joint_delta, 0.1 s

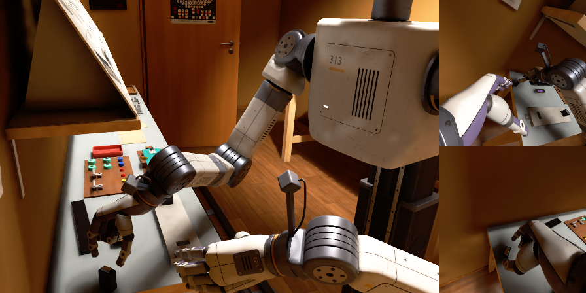R joints 26 11 -33 98 -13 -93 90, 605 -146 877, 29 19 -94, 57 -82 1, 30, tips 14 16 124, 15 77 125, 6 44 74, -10 40 66, -21 39 59. L joints 9 29 -24 118 59 -53 50, 463 26 957, -15 -87 -47, -99 12 11, 96, tips 15 12 123, 21 -106 124, 4 -106 125, -13 -107 122, -28 -104 102. Torso joints 739. Base. Camera 735 486 1347, -49 -80 -36, -86 51 2

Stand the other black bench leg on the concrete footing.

R501503496496505507510501t500500500i500500500m500500500l500500500 L500500500500501500499500 B500500500
